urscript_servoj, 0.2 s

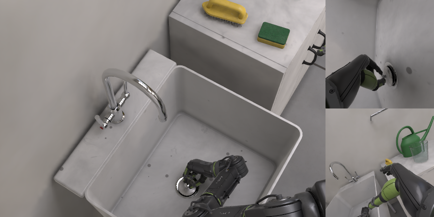R joints 31 21 -4 125 -109 74 -127, 436 -58 1080, -10 92 -39, 97 18 17, 96, tips 15 -12 123, 21 106 124, 4 106 125, -13 107 122, -28 104 102. L joints 19 38 -65 85 -8 -95 70, 351 383 585, -33 60 -73, -88 -48 0, 6, tips 15 -30 124, 16 -58 126, 6 -45 63, -10 -43 57, -22 -42 51. Torso joints 368. Camera -192 525 2373, 43 -6 -90, -22 -98 -4
servoj([0.5385, 0.3737, -0.0774, 2.1790, -1.9009, 1.2978, -2.2131]) # right
rq_move(0) # right
set_thumb([0.015, -0.012, 0.123]) # right
set_index([0.021, 0.106, 0.124]) # right
set_middle([0.004, 0.106, 0.125]) # right
set_ring([-0.013, 0.107, 0.122]) # right
set_little([-0.028, 0.104, 0.102]) # right
servoj([0.3377, 0.6691, -1.1260, 1.4824, -0.1432, -1.6501, 1.2209]) # left
rq_move(238) # left
set_thumb([0.015, -0.030, 0.124]) # left
set_index([0.016, -0.058, 0.126]) # left
set_middle([0.006, -0.045, 0.063]) # left
set_ring([-0.010, -0.043, 0.057]) # left
set_little([-0.022, -0.042, 0.051]) # left
set_torso([0.368])

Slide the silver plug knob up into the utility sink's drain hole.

servoj([0.5374, 0.3737, -0.0772, 2.1790, -1.9007, 1.2971, -2.2140]) # right
servoj([0.3471, 0.6632, -1.1492, 1.4541, -0.1383, -1.6285, 1.2487]) # left
rq_move(255) # left
set_thumb([0.016, -0.038, 0.122]) # left
set_index([0.017, -0.050, 0.123]) # left
set_little([-0.021, -0.042, 0.051]) # left
